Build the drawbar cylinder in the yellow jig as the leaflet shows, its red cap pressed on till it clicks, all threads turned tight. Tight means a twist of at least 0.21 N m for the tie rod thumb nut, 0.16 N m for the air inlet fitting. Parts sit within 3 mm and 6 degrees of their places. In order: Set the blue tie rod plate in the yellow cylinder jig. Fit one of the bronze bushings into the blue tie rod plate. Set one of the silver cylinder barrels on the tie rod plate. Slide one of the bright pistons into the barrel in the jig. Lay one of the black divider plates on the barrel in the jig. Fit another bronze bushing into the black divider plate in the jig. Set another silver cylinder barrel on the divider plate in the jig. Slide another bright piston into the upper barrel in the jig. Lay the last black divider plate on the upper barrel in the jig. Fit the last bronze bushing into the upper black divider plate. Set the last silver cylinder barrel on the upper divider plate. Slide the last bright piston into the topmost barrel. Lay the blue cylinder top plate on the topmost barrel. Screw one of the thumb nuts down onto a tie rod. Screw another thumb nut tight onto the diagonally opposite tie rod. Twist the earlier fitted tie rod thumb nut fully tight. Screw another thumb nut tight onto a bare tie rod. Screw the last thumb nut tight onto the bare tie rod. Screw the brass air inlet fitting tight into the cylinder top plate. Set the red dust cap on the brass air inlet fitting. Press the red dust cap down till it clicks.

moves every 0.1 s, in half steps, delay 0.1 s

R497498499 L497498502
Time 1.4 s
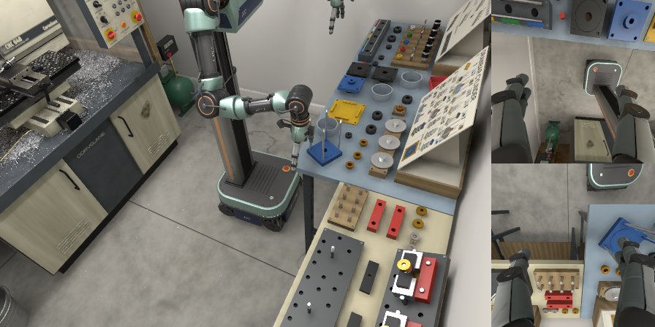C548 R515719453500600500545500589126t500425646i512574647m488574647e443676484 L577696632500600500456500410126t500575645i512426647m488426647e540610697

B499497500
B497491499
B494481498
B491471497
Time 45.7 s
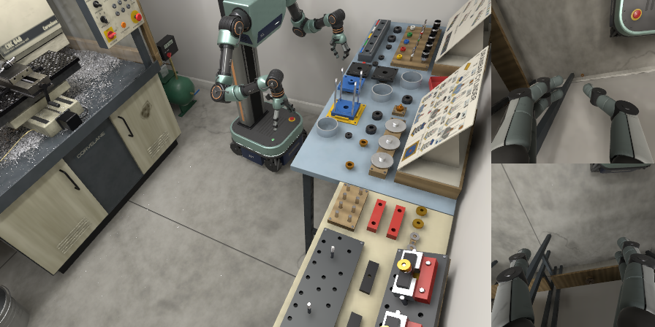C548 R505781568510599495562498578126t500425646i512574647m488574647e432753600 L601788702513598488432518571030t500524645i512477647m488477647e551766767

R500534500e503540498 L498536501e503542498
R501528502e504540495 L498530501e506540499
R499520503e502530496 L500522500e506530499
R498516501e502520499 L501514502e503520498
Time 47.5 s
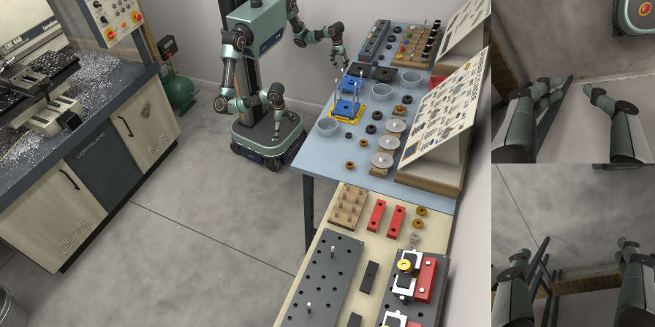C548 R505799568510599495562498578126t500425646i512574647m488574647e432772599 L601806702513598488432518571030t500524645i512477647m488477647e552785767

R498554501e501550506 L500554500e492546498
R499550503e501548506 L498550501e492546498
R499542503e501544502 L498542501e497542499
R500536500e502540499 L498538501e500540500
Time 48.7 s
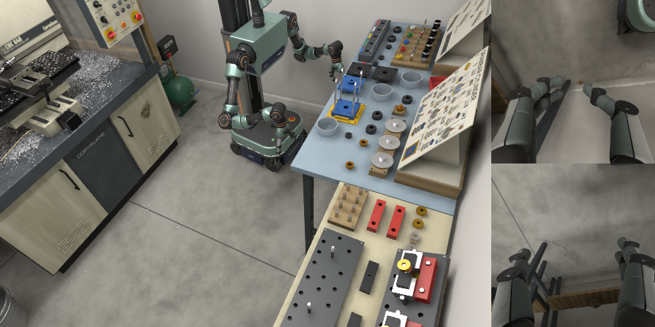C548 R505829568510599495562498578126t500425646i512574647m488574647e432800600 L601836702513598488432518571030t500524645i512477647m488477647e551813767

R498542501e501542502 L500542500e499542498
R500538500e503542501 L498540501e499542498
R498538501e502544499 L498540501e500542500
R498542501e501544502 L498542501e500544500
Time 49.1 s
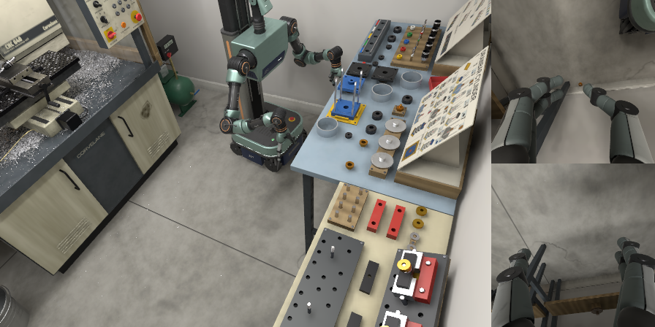C548 R505838568510599495562498578126t500425646i512574647m488574647e432809600 L601845702513598488432518571030t500524645i512477647m488477647e551822767

R498542501e501544502 L500542500e500544500
R500538500e503542501 L500538500e502542499
R500538500e502542499 L501538502e502542499
R501540502e501542502 L499540503e500542500
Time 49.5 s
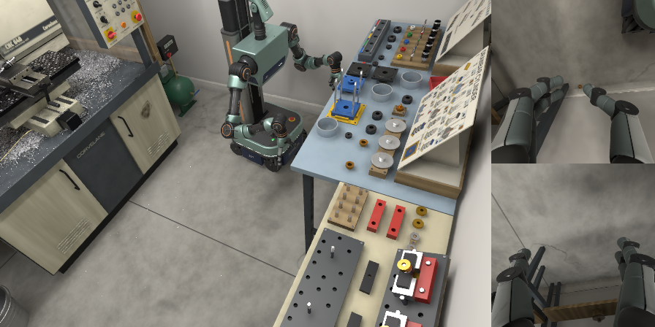C548 R505846568510599495562498578126t500425646i512574647m488574647e432818600 L601853702513598488432518571030t500524645i512477647m488477647e551831767

R499540503e501542502 L498540501e500542500
R498538501e500542500 L498540501e502542499
R498540501e500542500 L500540500e501542497
R500542500e501544502 L500542500e499544498
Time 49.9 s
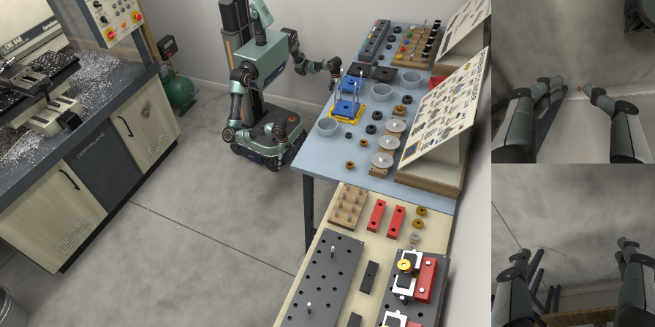C548 R505856568510599495562498578126t500425646i512574647m488574647e432827600 L601863702513598488432518571030t500524645i512477647m488477647e551840767

R500540500e503542501 L500540500e502542499
R500540500e502542499 L498540501e500542500
R498538501e500542500 L498538501e500542500
R498542501e500544500 L500542500e499544498
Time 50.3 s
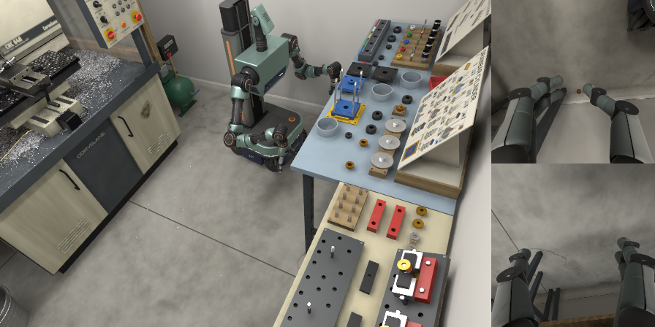C548 R505864568510599495562498578126t500425646i512574647m488574647e432836600 L601871702513598488432518571030t500524645i512477647m488477647e551849767

R498542501e501544502 L500544500e500544500
R500542500e501544502 L500544500e500544500
R500540500e502544499 L499540503e500542500
R500538500e502542499 L501538502e502542499
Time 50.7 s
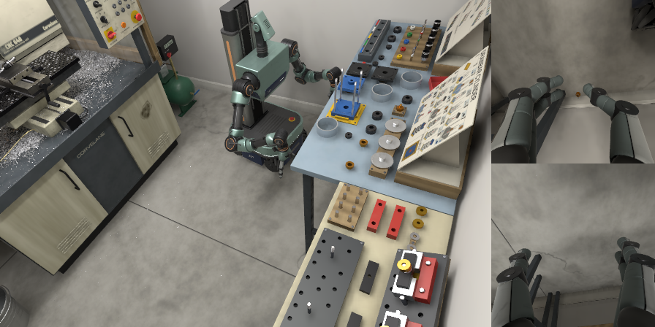C548 R505874568510599495562498578126t500425646i512574647m488574647e432845600 L601881703513598488432518571030t500524645i512477647m488477647e551858767

R499540503e500542500 L500540500e500542500
R498540501e501542502 L500542500e499542498
R500538500e502542499 L498538501e500542500
R500532500e502540496 L498532501e504540500
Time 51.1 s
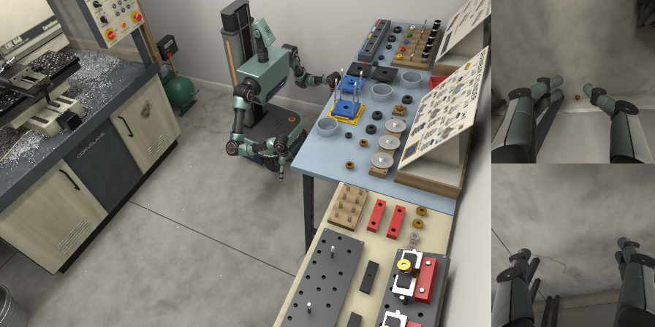C548 R505883568510599495562498578126t500425646i512574647m488574647e432854600 L601889703513598488432518571030t500524645i512477647m488477647e551867767

R498526501e501536495 L500526500e509536499
R498518501e501526497 L500518500e506526499
R500510500e502514499 L500510500e502514499
hold
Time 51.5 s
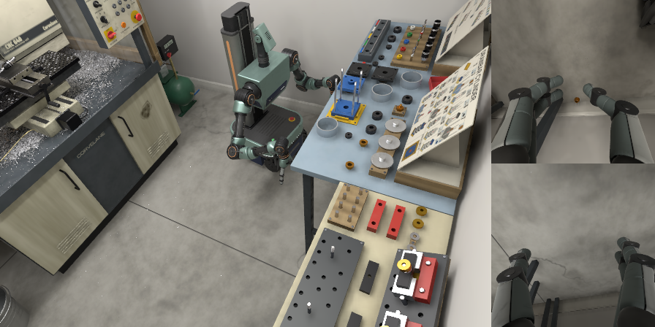C548 R505886568510599495562498578126t500425646i512574647m488574647e432859599 L601893702513598488432518571030t500524645i512477647m488477647e553872767

hold
hold
L510512508503500501500
L521524515506500499500
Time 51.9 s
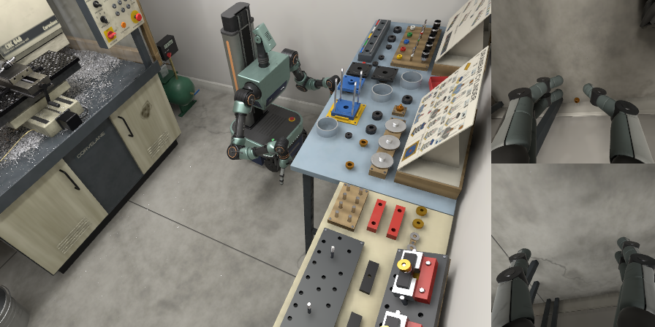C548 R505886568510599495562498578126t500425646i512574647m488574647e432859599 L603895703513599489432517571030t500524645i512477647m488477647e553872767

L537542527511500498500
L549556536513498499500
L557564540516498500500
L561566543516498500500
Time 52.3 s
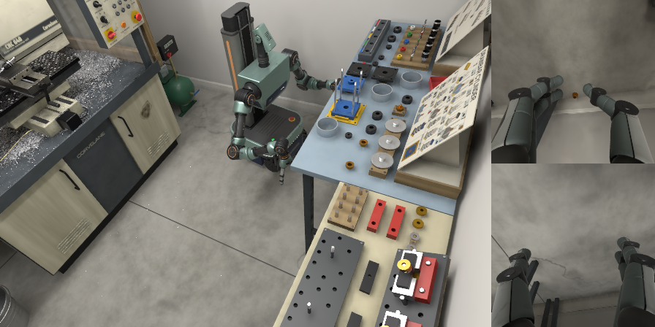C548 R505886568510599495562498578126t500425646i512574647m488574647e432860599 L613907711513599500431509572030t500524645i512477647m488477647e554871768

L562570545518498499500
L562568545518500499500
L561568543518500499500
L561568543517498497500
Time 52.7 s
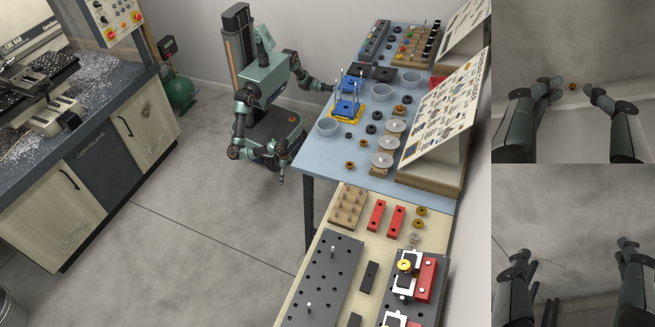C548 R505886568510599495562498578126t500425646i512574647m488574647e432859599 L627922721513598513430500572030t500524645i512477647m488477647e558871765

L558568542517498497500
L560568541517500497500
L554570540515500498500
L547568535512500497500
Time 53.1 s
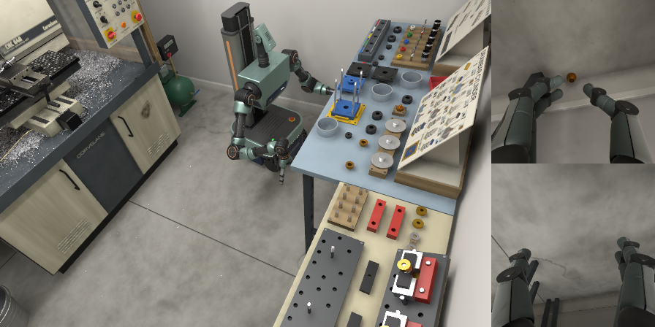C548 R505886568510599495562498578126t500425646i512574647m488574647e432859599 L639937730513596524430492571030t500524645i512477647m488477647e563871757

L535568531509498499500
L524562525
L516554519502500499500
L509538511
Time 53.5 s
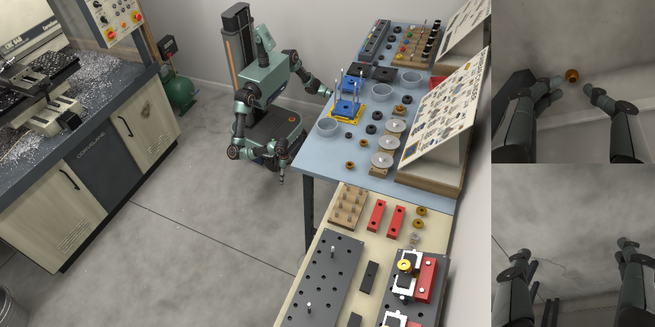C548 R505886568510599495562498578126t500425646i512574647m488574647e432859599 L644950735513595527429489570030t500524645i512477647m488477647e567869751

L503520505
hold
hold
hold
hold
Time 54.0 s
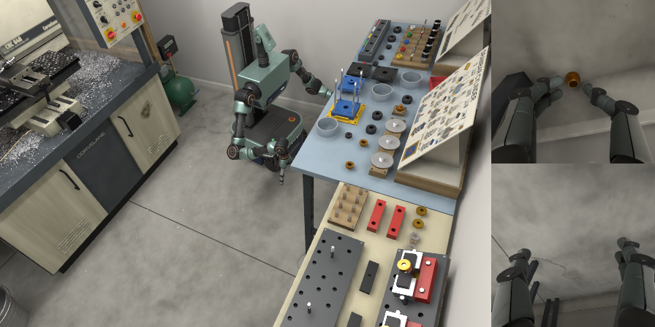C548 R505886568510599495562498578126t500425646i512574647m488574647e432859599 L644952736513595527429490570030t500524645i512477647m488477647e568869750

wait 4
L502500499
hold
hold
hold
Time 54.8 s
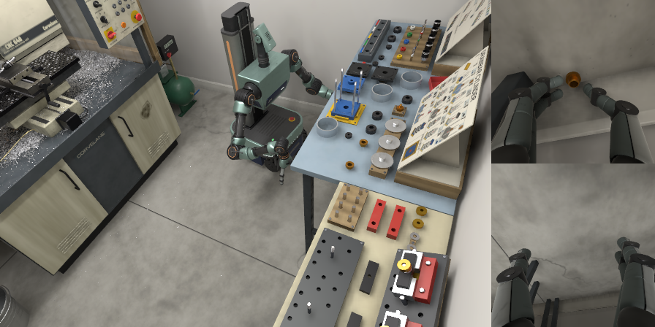C548 R505886568510599495562498578126t500425646i512574647m488574647e432859599 L644952736513595527429490570030t500524645i512477647m488477647e568869749

L502510503
L505524509
L504534511
L504534511
